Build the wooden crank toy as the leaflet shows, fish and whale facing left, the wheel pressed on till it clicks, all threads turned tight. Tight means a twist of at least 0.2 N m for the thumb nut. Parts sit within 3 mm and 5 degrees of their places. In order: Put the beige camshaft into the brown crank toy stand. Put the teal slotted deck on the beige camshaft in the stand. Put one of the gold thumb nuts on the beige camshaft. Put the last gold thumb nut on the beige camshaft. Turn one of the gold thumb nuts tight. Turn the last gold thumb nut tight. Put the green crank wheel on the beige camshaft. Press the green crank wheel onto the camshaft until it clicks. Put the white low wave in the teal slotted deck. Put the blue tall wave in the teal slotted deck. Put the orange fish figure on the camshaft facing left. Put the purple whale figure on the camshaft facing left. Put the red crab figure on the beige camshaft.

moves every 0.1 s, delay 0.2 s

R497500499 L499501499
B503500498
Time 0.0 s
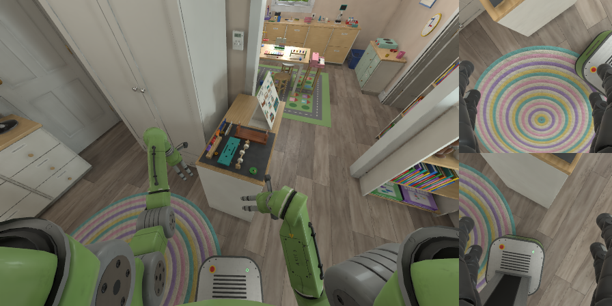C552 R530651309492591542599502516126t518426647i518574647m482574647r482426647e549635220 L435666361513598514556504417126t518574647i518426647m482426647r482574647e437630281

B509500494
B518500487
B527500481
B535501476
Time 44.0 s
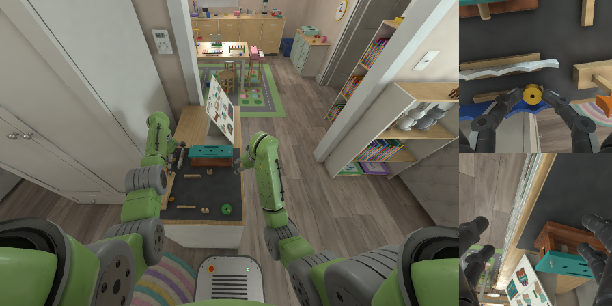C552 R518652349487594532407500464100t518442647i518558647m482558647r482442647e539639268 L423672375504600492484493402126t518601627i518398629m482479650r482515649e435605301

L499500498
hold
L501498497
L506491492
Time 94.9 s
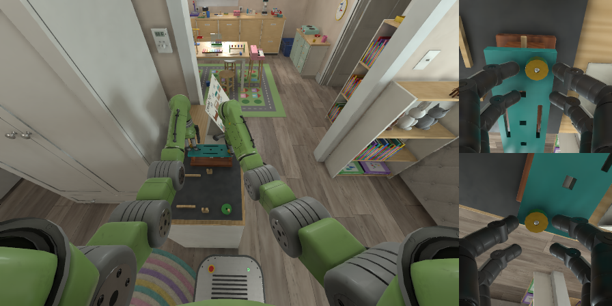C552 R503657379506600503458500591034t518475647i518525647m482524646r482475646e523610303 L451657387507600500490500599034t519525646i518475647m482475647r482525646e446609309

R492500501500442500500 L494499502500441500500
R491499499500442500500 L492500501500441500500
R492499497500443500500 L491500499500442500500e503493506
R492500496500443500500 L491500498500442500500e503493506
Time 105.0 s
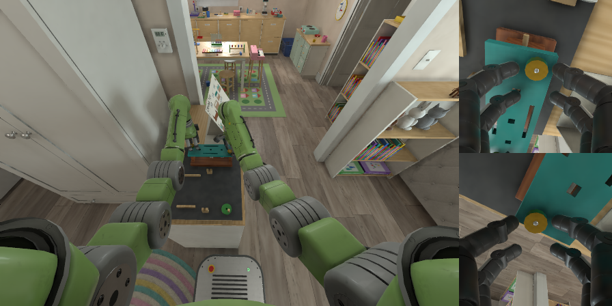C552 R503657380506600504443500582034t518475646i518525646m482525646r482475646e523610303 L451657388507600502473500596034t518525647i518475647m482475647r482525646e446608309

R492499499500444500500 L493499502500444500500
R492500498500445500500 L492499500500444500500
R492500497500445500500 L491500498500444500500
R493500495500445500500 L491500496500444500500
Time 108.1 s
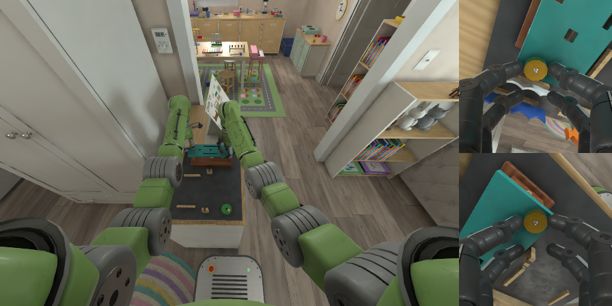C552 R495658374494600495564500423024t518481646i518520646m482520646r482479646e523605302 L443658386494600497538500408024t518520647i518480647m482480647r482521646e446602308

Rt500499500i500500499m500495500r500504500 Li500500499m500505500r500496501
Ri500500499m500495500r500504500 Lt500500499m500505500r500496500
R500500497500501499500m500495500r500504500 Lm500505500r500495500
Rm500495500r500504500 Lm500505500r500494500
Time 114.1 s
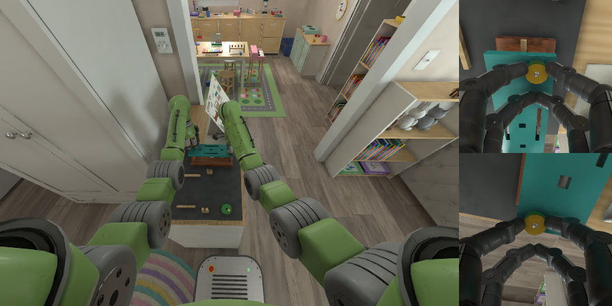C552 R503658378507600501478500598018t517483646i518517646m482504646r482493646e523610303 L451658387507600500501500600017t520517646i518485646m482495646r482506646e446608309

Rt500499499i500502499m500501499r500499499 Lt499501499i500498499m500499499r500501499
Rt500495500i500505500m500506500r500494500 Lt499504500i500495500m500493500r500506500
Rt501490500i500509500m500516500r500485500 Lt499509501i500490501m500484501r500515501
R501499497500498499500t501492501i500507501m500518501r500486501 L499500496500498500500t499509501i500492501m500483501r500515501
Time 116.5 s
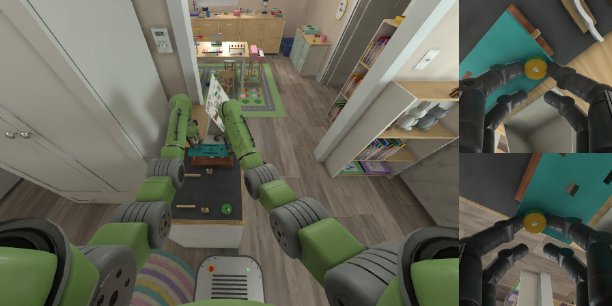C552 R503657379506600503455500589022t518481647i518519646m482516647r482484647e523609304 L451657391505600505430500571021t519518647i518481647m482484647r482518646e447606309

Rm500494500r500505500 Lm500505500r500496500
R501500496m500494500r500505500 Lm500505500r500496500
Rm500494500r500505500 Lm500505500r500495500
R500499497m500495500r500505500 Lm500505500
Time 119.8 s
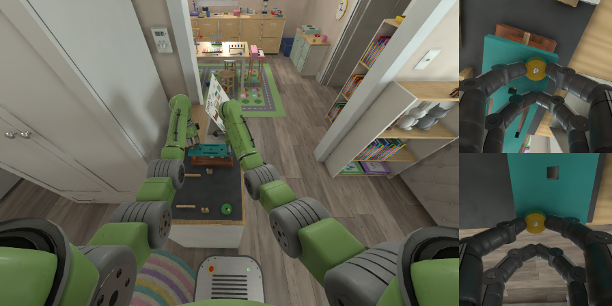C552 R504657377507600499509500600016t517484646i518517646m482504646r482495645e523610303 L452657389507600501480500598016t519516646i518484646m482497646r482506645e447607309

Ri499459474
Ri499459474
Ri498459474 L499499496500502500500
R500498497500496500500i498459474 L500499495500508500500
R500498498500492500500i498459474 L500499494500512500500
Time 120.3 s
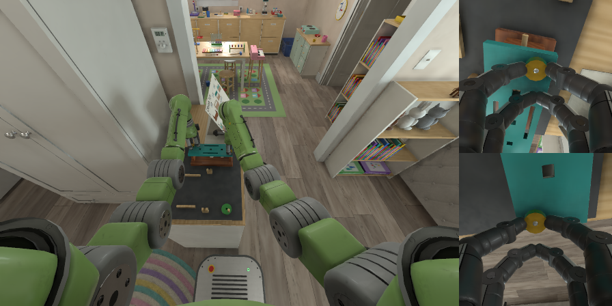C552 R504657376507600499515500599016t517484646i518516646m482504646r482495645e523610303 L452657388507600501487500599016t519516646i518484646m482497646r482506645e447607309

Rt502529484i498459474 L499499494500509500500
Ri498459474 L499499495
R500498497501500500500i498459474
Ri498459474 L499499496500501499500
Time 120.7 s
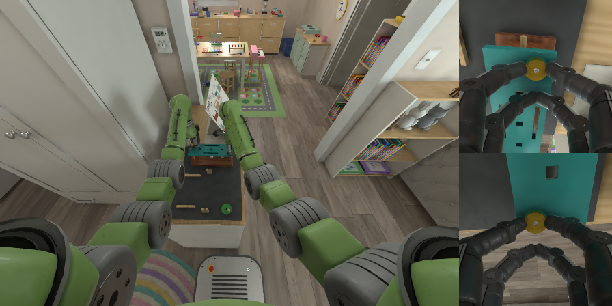C552 R504657377507600499507500600016t518484646i518516646m482504646r482495645e523610303 L452657388507600500498500600016t519516646i518484646m482497646r482506645e447607309

Ri498459474
Ri498459474
Rt500523489i498467482m500469479r500530480 Li501539476
Rt500508497i499488496m500488495r500511495
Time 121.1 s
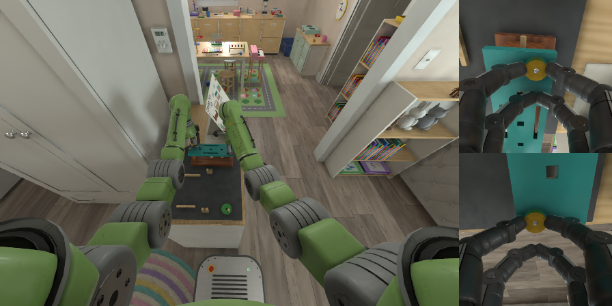C552 R504657377507600500507500600016t518484646i518516646m482504646r482495645e523610303 L452657388507600500499500600016t519516646i518484646m482497646r482506645e446607309

Rt500499500i500500501m500501500r500499500
Ri500501500
Rt501499499i500502499m500501499r500499499 Li501539476
Rt500499499i500502499m500501499r500499499 Li501539476
Rt500495500i500506500m500507500r500494500 Li501539476
Rt500488500i500511501m500518501r500482501 Li501539476
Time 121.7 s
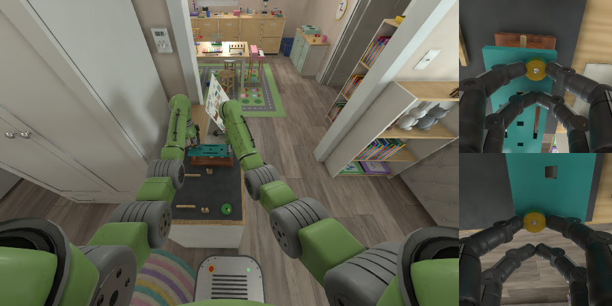C552 R504657377507600500507500600022t518481646i518519646m482507646r482492646e523610303 L452657388507600500499500600016t519516646i518484646m482497646r482506645e446607309

Rt500484500i500516501m500524501r500477501 Li501539476
Rt500483500i500518500m500525500r500476500 Li502539476
Rt500483500i500519500m500522500r500479500 Li502539476
Rt500483500i500519500m500520500r500480500 Li502539476
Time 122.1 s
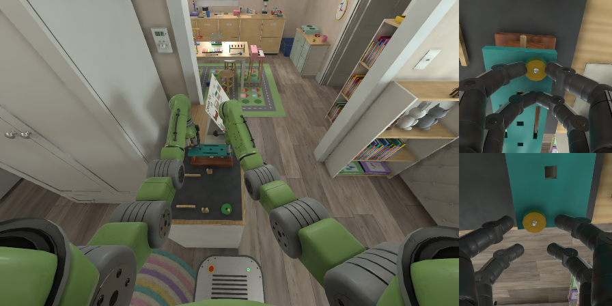C552 R504657377507600500507500600048t518467646i518531647m482525647r482474646e523610303 L452657388507600500499500600016t519516646i518484646m482497646r482506645e446607309

Rt500483500i500519500m500519500r500480500 Li502539476
Rt500489500i500512500m500514500 Li502539476
Rt500496500i500505500 Li502539476
Rt500501500i500499500 Li502539476
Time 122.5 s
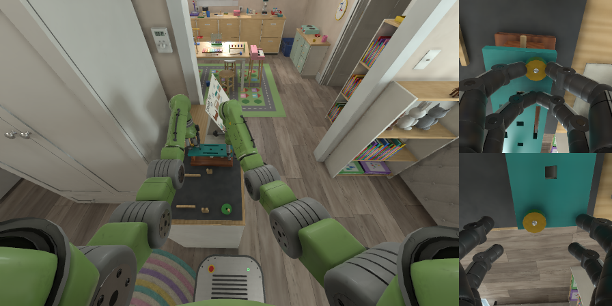C552 R504657377507600500507500600092t518446647i518554647m482550647r482450647e523610303 L452657388507600500499500600016t519516646i518484646m482497646r482506645e446607309

Li502539476
Li502539476
Li502539476
Li502539476
Li502539476
Li502539476
R500498496 Li502539476
R500497496 Li502539476
R499497497 Li502539476
R499497497 Li502539476
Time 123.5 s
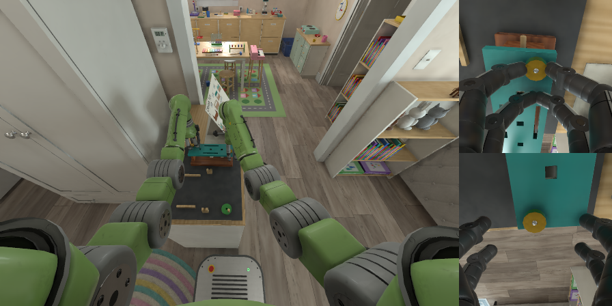C552 R504657377507600500507500600094t518445646i518555647m482555647r482445646e523610303 L452657388507600500499500600016t519516646i518484646m482497646r482506645e446607309

R500496496 Li503539476
R500490496 Li503539476
R500484496500498499500 Li503539476
R498484497499488500500 Lt499471483i503539476
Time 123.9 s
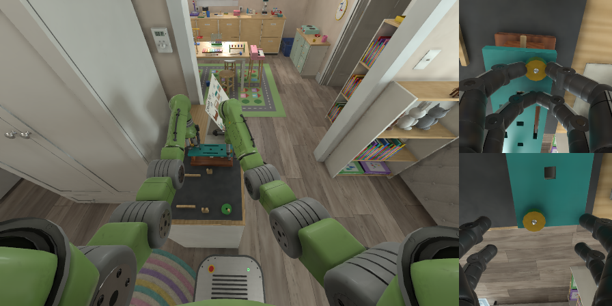C552 R504656377507600500507500600094t518445646i518555647m482555647r482445646e523609303 L452657388507600500499500600016t519516646i518484646m482497646r482506645e446607309

R496488497498477500500 Li503539476
R495492498498469500500 Li503539476
R494496498498464501500 Li503539476
R493498498498462501500 Li503540476
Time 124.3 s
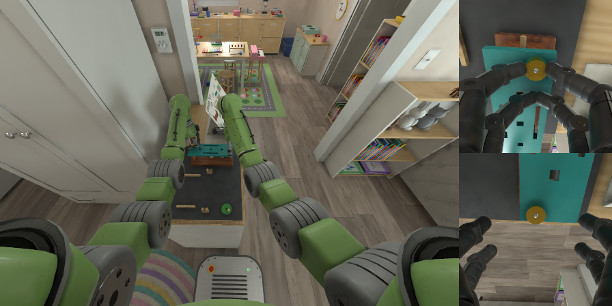C552 R503650377506600500490501599094t518445646i518555647m482555647r482445646e522607304 L452657388507600500499500600016t519516645i518484646m482497646r482506645e446607309

R494499498498461500500 Li503540476
R494500499498461501500 Lt498471484i503539476
R494500499498462501500 Li503540476
R494500498498462501500 Li503540476
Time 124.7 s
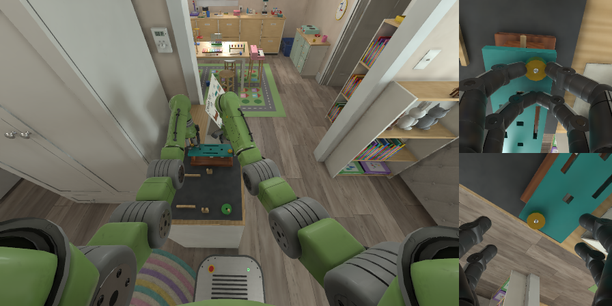C552 R500649378506600500438504578094t518445646i518555647m482555647r482445646e521604305 L452657388507600500499500600016t519516645i518484646m482497646r482506645e446607309

R493499498499462501500 Lt499471484i503540476
R493499498499462501500 Li503540476
R494500498499461500500 Li503540476
R494500498499461500500 Li503540476
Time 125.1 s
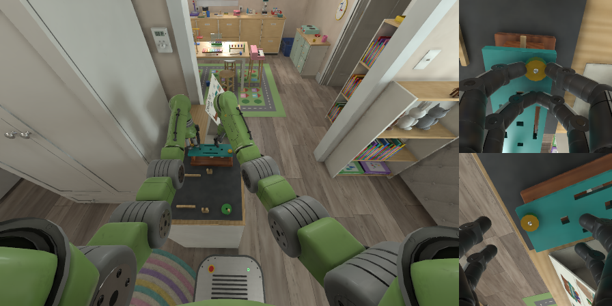C552 R497650379504600500405504532094t518445646i518555647m482555647r482445646e520602306 L452657388507600500499500600016t519516645i518484646m482497646r482506645e446607309

R494500498499462501500 Li503540476
R494499499499462501500 Li503540476
R494499499499462501500 Li503540476
R493499498500461501500 Li504540476
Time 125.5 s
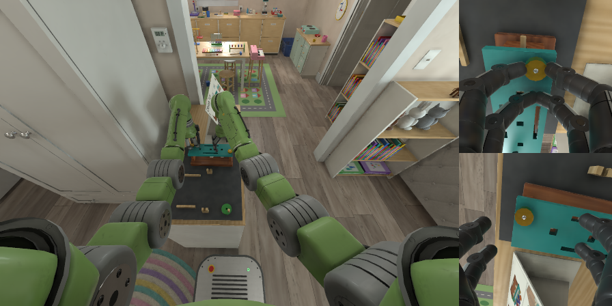C552 R495650380503600500403503474094t518445646i518555647m482555647r482445646e519599306 L452657388507600500499500600016t519516645i518484646m482497646r482506645e447607309

R493500498500461501500 Li504540476
R494501498500462501500 Li504540476
R494500498500462501500 Li504540476
R495500497500465500500 Li504540476
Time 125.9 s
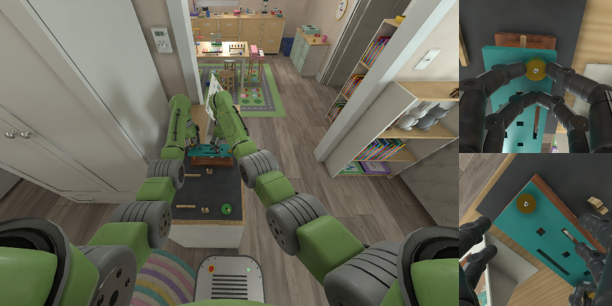C552 R491650381501600500434501425094t518445646i518555647m482555647r482445646e518596307 L452657388507600500499500600016t519516645i518484646m482497646r482506645e446607309

R495500497500469500500 Li504540476
R496500497500476501500 Li504540476
R498499497500483501500 Li504540476
R500500496500491500500 Li504540476
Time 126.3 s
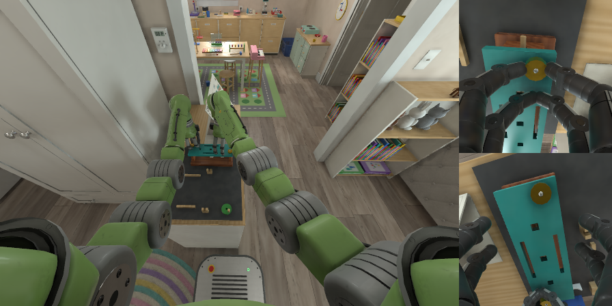C552 R489651381501600500481500402094t518445646i518555647m482555647r482445646e516593308 L452657388507600500499500600016t519516645i518484646m482497646r482506645e446607309

Li504540476
Li504540476
Li504540476
R500501495 Li504540476
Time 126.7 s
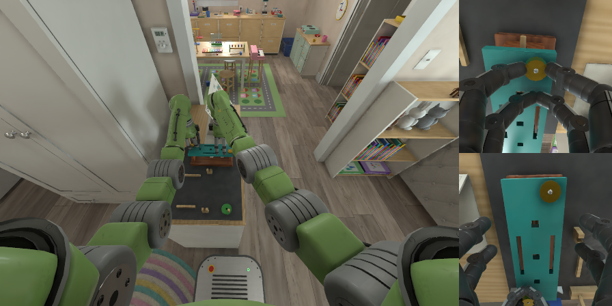C552 R488651382500600500497500400094t518445646i518555647m482555647r482445646e516591308 L452657388507600500499500600016t519516645i518484646m482497646r482506645e447607309

R500511495 Li504540476
R500522495 Li504540476
R501525495501500500500 Li504540476
R501521495 Li504540476
R501512495 Li504540476
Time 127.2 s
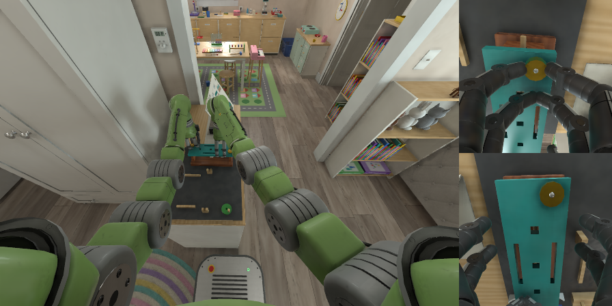C552 R488657382500600499497499400094t518445646i518555647m482555647r482445646e516593308 L452657388507600500499500600016t519516645i518484646m482497646r482506645e447607309

Li504540475
Li504540476
Li504540476
Rt500504500i500498499m500498499r500503500 Li504540476
Rt500510500i500493499m500493499r500509500 Li505540475
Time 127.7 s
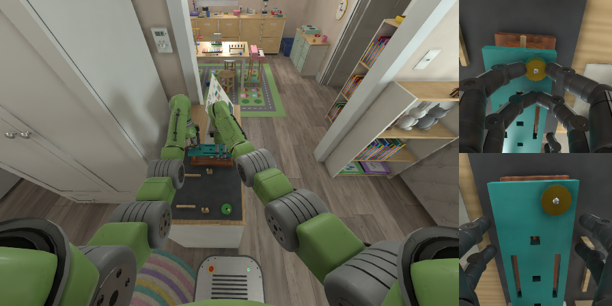C552 R488662382500600500497500400094t518445646i518555647m482555647r482445646e516596308 L452657388507600500499500600016t519516645i518484646m482497646r482506645e447607309

Rt500512500i500489500m500488500r500513500 Li505540475
Ri500488500m500488500r500512500 Li505540476
Rt500494500i500494500m500494500r500505500 Li505540475
Rt500500501i500491500m500491500r500510500 Li505540475
Rt500515499i500473496m500472496r500529496 Li505540475
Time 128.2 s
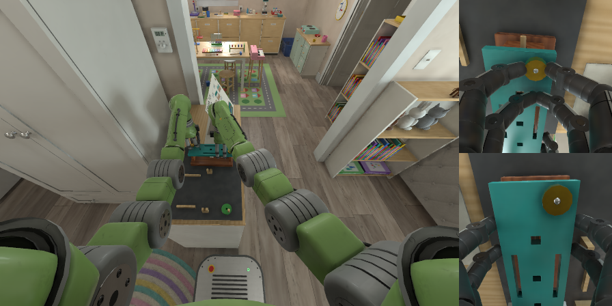C552 R488662382500600500497500400077t518454647i518547647m482547646r482454646e516596308 L452657388507600500499500600016t519516645i518484646m482497646r482506645e446607309

R500499496500500500500t500530495i500455488m500455488r500546488 Li505540476
Rt500531493i500452485m500451485r500551484 Li505540476
Rt500530494i500452485 L500499496i505540476
Rr500549485 Li505540475
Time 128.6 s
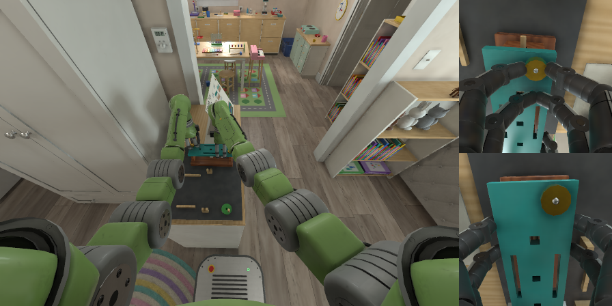C552 R488662382500600500496500400074t518454647i518544646m482545646r482455646e516595308 L452657388507600500499500600016t519516645i518484646m482497646r482506645e446607309

Li505540475
Li505540476
Li505540476
R501499495 Li505540475
R506499495 Li505540475
R512499494 Li505540475
R516499494 Li505540475
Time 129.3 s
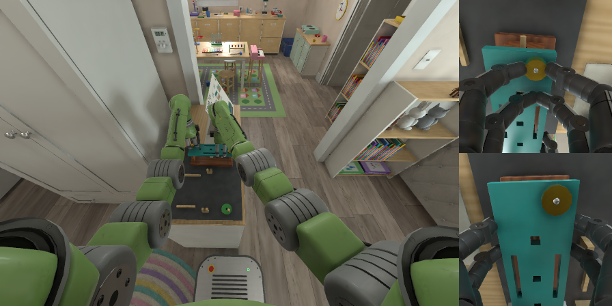C552 R488662382500600500497500400073t518455647i518544646m482544646r482455646e516595308 L452657388507600500499500600016t519516645i518484646m482497646r482506645e447607309

R518499494500499499500 Li505540475
R519499494500498499500 Li505539476
R515499494 Lt501481490i500526483r500461471
R517500495
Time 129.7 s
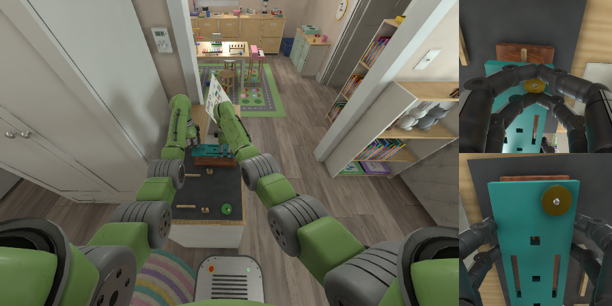C552 R494662381500600500497500400073t518455647i518544646m482544646r482455646e520600306 L453657388508600500500500600000t518506642i518496640m482497646r482506645e447607309

R518500496 Lt500505505i500494506m500499501r500498501
R515499497 Lt500504504r500503502
Lt500502503i500496504
Lt500498501i500501502r500501500
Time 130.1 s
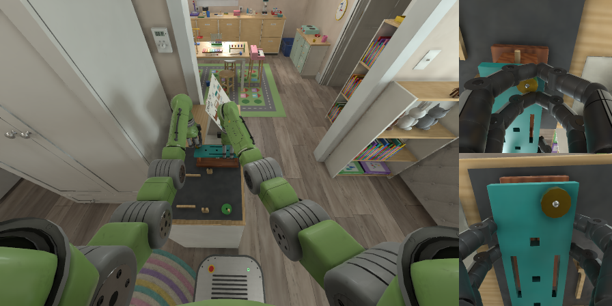C552 R497661380499600500498500400073t517455646i518544646m482544646r482455646e522602305 L455657388509600500500500600000t518508645i518494644m482496647r482506646e447607309

R511500498 Lt500496501i500503501
Lt500496500i500504500
R500499496500500500500 L499499496500500500500t500490495i500515492m500516492r500482492
Lt500479487i500531480m500531480r500466480
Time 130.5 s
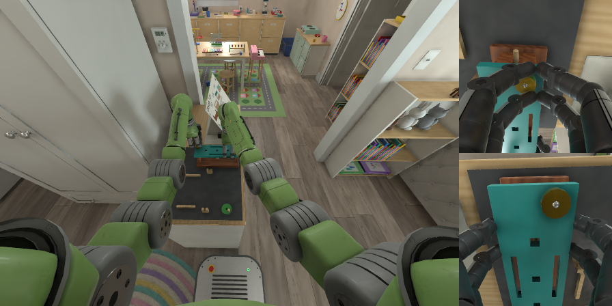C552 R497661380499600500498500400073t517455646i518544646m482544646r482455646e522603304 L455657388509600500500500600000t518507647i518493647m482495647r482509647e447607309

Lt500471480i500541469m500541468r500457468
Lt500473481i500539470m500540468
Lt500474481i500538470m500539468r500461469
Lt500475481i500537470m500538468r500462469
L498493496t500482486i500530477m500531475r500469476
L498482495t500505497i500503494m500504493r500496493
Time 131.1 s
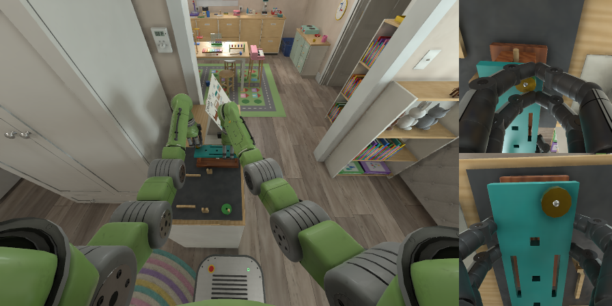C552 R497662380498600500498500400073t518455647i518544646m482544646r482455646e522603304 L455657388510600500500500600000t519504645i518495646m482496646r482505646e447607309

L501481490502494501500t500527502i500472502m500472501r500527501
L505490482505485502500t500534503i500461504m500462502r500537502
R503499497 L508500474507476502500t500529502i500466504m500466503r500533503
R506499497 L510506468510469502500t500514500r500517500
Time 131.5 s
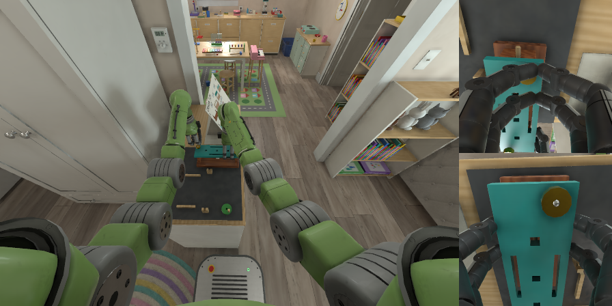C552 R497662379498600500498500400073t518455647i518544646m482544646r482455646e522603304 L455651387508600502496498600004t518512643i518493643m482492643r482509643e448607308

R508499497 L511510464512466501500t500504500i500495499m500495500r500505500
R509499496 L512512463513464499500t500500501
R507499497 L512512463513464497500t500499500i500501500m500501500r500499500
L511512463514465496500
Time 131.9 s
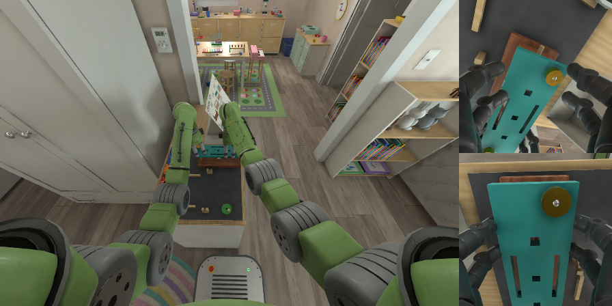C552 R499662380498600500498500400073t518455647i518544646m482544646r482455646e523603304 L459653376501598519456483588065t518541646i518459647m482460647r482540646e451621290

L511513463516466494500t500499500m500501500
L511513464517466492500t500499500i500501500m500501500r500499500
L511513463517467490500i500501500
L512513462518469489500t500499500
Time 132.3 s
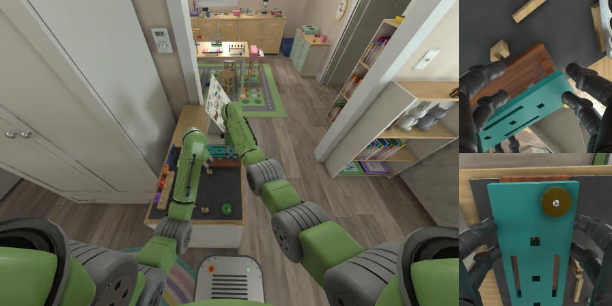C552 R500662380498600500498500400073t518455647i518544646m482544646r482455646e524604305 L464657361491592539417472548063t518540646i518460647m482460647r482540646e453634267

Re503494506 L515513458519470488500t500499500i500501500m500501500r500499500e489514455
L519514453520472486500i500501500
L524513450517477487500
L528512448513483490500
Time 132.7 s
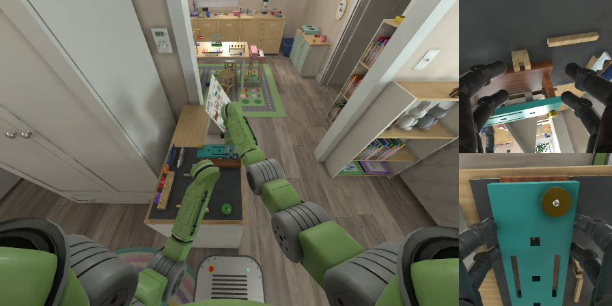C552 R501661380498600500498500400073t518455647i518544646m482544646r482455646e524603305 L469661345482580557402481496062t518539646i518461647m482461647r482539646e449641243

L531510449508490494500
L533509450503496497500
L533508453
L531507457
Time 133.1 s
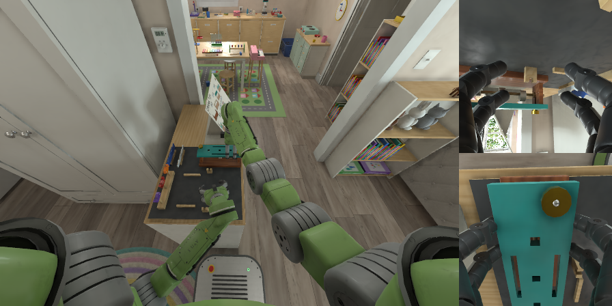C552 R501661380499600500498500400073t518455647i518544646m482544646r482455646e524603305 L481665325477570567405499468061t518538646i518461647m482461647r482539646e438641232

L525506464
L519504472499500500500
L511503482
L505502492
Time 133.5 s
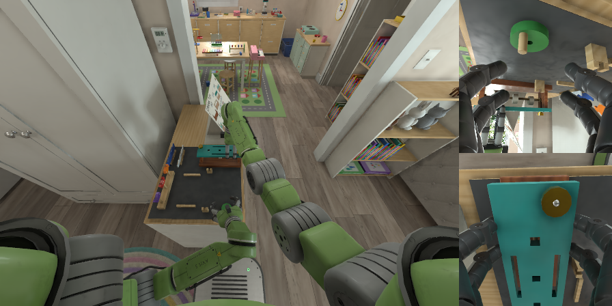C552 R501661380499600500498500400073t518455647i518544646m482544646r482455646e524603305 L494667307477570568405501467061t518538646i518461647m482461647r482539646e436640236

hold
hold
L499502499
L497507504
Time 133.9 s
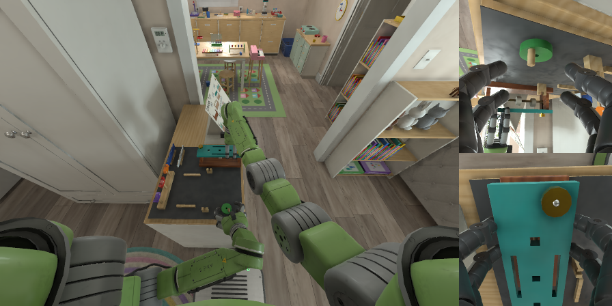C552 R500661380499600500498500400073t518455647i518544646m482544646r482455646e524603305 L497668303477570567406501467061t518538646i518461647m482461647r482539646e438640237

L495513510
L494516513
L493517514500501501500
L494515512
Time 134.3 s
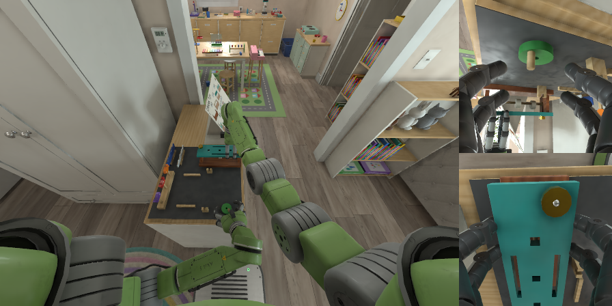C552 R501661380499600500498500400073t518455647i518544646m482544646r482455646e524603305 L496671305477571567406500467061t518538646i518461647m482461647r482539646e438641237

L496511509
L497506504500500499500
L498503500
hold
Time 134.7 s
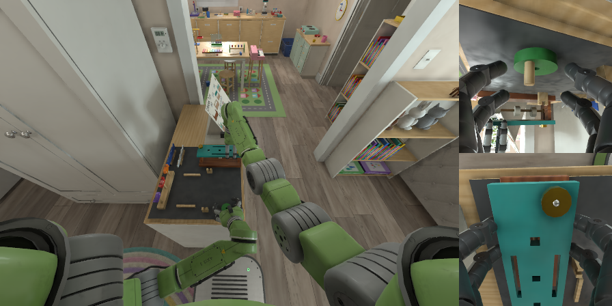C552 R501661380499600500498500400073t518455647i518544646m482544646r482455646e524603305 L494677311477570567405499468061t518538646i518461647m482461647r482539646e438642236

hold
Lt500495500i500505500m500505500r500495500
hold
L499501498t500495500m500505500r500495500
Lt500495500i500505500m500505500r500495500
